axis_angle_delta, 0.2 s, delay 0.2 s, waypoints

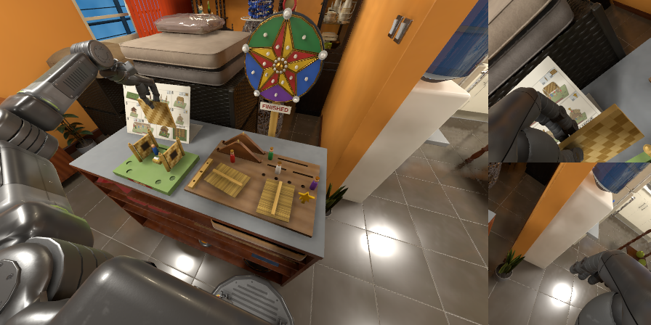R 381 -396 462, 0 0 -100, 98 -17 0, 96, tips 15 -12 123, 21 106 124, 4 106 125, -13 107 122, -28 104 102. L 535 591 289, 2 -1 -100, -100 3 -2, 3, tips 15 -37 125, 23 -55 125, 6 -54 126, -10 -43 56, -22 -42 51. Base. Head 20 46. Camera 73 28 609, 64 24 -73, 34 -94 0

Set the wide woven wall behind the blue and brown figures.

right position: 0.0 -0.1 0.0; rotation: 0.98 0.16 -0.10 0.1
left position: -0.5 2.4 -2.7; rotation: 0.29 -0.95 0.05 1.4; gripper: 0.0; thumb: 0.0 -1.6 -0.6; index: -0.1 0.7 -0.3; middle: -0.1 1.0 -0.5; ring: 0.1 0.1 0.0; little: 0.0 0.0 0.0
base: 0.0 0.0 0.0
head: -0.1 -0.1
